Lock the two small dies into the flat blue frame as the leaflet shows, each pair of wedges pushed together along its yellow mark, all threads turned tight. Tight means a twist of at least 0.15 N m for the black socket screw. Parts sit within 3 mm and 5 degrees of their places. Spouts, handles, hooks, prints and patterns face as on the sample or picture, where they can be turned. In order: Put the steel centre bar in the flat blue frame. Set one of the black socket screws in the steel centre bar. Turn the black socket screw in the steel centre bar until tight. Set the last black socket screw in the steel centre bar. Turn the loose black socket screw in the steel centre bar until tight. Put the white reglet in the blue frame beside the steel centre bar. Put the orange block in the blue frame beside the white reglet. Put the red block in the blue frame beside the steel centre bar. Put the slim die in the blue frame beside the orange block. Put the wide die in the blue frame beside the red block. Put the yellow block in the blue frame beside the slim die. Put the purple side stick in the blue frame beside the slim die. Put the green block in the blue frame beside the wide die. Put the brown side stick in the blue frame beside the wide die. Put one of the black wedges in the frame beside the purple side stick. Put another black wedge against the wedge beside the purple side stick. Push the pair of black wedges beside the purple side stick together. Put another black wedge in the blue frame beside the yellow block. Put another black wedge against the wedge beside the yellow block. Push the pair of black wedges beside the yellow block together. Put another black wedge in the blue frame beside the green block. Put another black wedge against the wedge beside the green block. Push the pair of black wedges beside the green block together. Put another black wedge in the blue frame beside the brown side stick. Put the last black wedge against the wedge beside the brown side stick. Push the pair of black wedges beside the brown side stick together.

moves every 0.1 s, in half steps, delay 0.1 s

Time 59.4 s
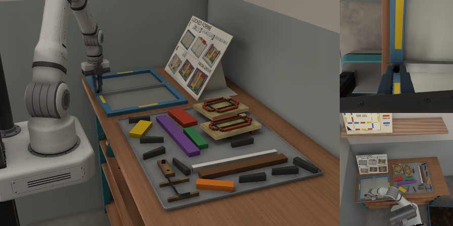C526 R423669652500600500592500538012e415543589

R502502503500614497500
R502502503500614497500
R502502503502612499500
R502502503502612499500
R502502503500614497500
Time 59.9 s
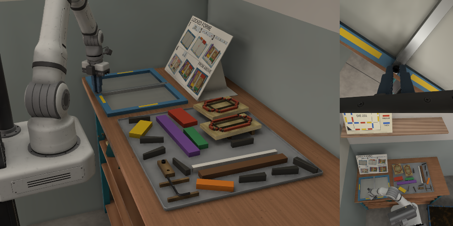C526 R423669652500600499584500445012e415544589

R502502503499614498500
R502502503499612498500
R502502503500612497500
R504502502500612497500
R503502500500614497500
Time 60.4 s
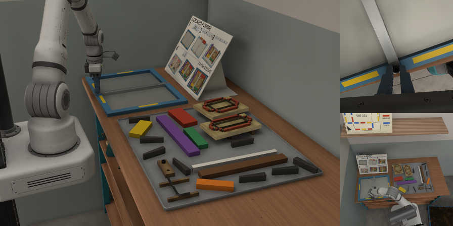C526 R423670652500600499501499400012e415544589

R503502500502614499500
R503502500500612497500
R503502500499612498500
R503502500499612498500
R503502500500608500500
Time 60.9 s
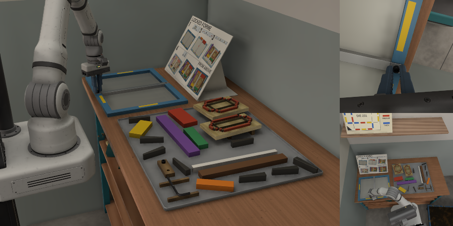C526 R423670652500600500418500443012e415544589

R503502500502574499500
R503502500499534498500
hold
R503502500500500500500
hold
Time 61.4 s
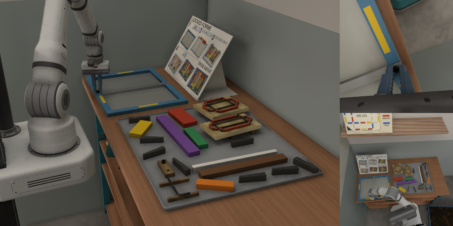C526 R423670652500600499400500493012e415544589

hold
R500500500500500500500
hold
hold
hold
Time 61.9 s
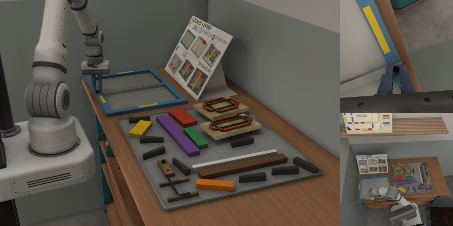C526 R423670652500600500400500493012e415544589

R500500500500500500510
R500500500500500500507
hold
hold
R500500500500486500500
R500500500500446500500
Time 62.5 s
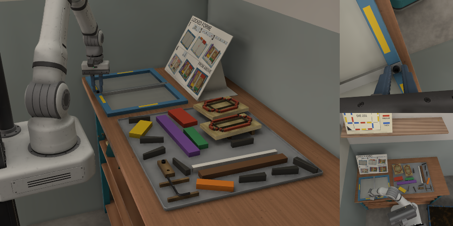C526 R423670652500600500400500493019e415544589

R502500499500408500500
R502500499500390500500
R500500500501388502500
R500500500501386502500
R500500500501386502500
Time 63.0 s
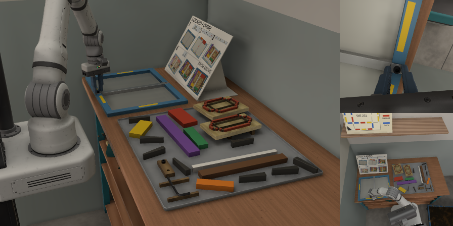C526 R423670652500600500437500423019e415544589

R500500500500388500500
R500500500498388501500
R500500500498388501500
R500500500500386500500
R500500500501386502500
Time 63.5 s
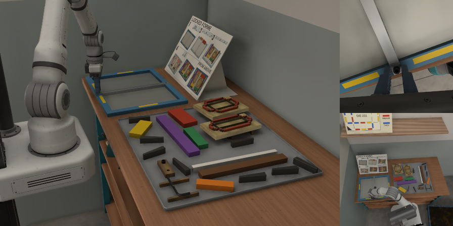C526 R423670652500600500528500404019e415544589

R500498500501386502500
R500498500498388501500
R500500500500388500500
R500500500500388500500
R502500499501388502500
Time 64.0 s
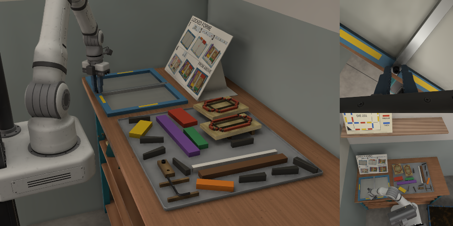C526 R423670652500600500595500470019e415544589

R500500500500386503500
R500500500500386500500
R500500500500386500500
R499498498500388500500
R500500500500388503500
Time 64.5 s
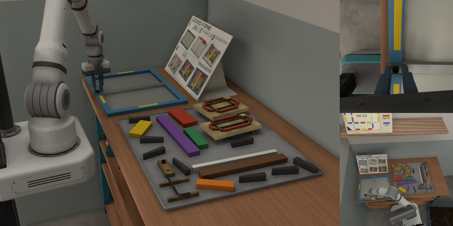C526 R423670652500600500584500555019e415544589

R500500500501388502500
R500500500501386502500
R500498500500386500500
R500500500500388500500
R500500500500388500500
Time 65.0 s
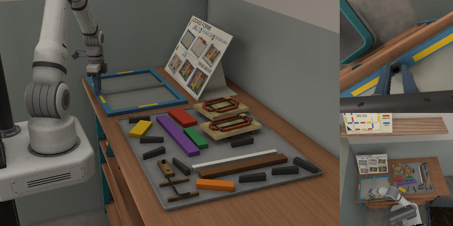C526 R423670652500600500501500600019e415544589

R500500500501388502500
R500498500501386502500
R500500500501386502500
R500500500500400500500
R500500500500440500500
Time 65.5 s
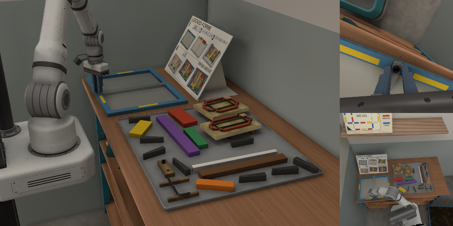C526 R423670652500600500418500557019e415544589

hold
R500500500500496500500
hold
R500500500500500500489
hold
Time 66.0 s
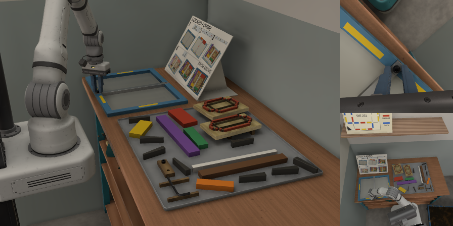C526 R423670652500600500405500533019e415544589

hold
hold
R500500500500502500500
R500500500500532500500
R500500500499574498495
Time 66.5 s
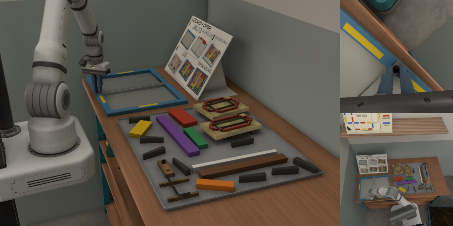C526 R423670652500600500406500535012e415544589

R500500500499602498500
R500500500499610498500
R500500500500612500504
R500500500500614500500
R498500501499614498500
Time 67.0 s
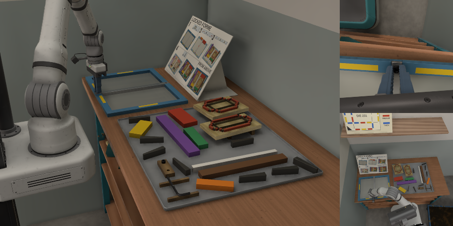C526 R423670652500600500458500591011e415544589

R498500501499614498500
R498500501500612497500
R498500501502612499500
R500500503502612499500
R500500503500614500500
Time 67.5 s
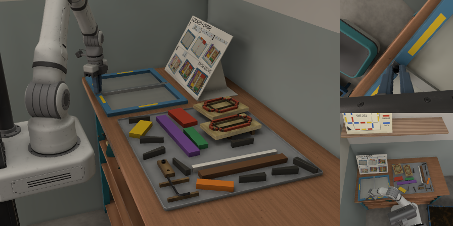C526 R423670652500600500560500580011e415544589

R500500503500614500500
R500500503502614499500
R501500504500612497500
R501500504500612497500
R501500504502614499500
